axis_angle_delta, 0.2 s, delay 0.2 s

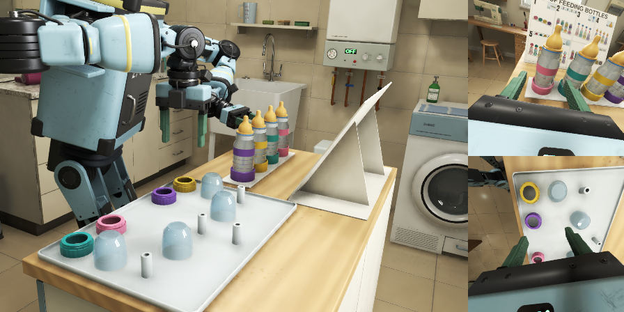R 316 -411 160, 0 0 -100, 98 -19 0, 74. L 469 54 95, 89 -42 -18, -43 -90 -1, 74. Base. Camera 509 -1300 416, -8 95 -31, 99 10 5

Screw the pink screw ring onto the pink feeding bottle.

right position: -5.6 -8.1 -1.5; rotation: 0.00 0.01 1.00 28.8
left position: 0.0 0.0 0.0; rotation: 0.32 0.60 0.73 0.1
base: 0.0 0.0 0.0
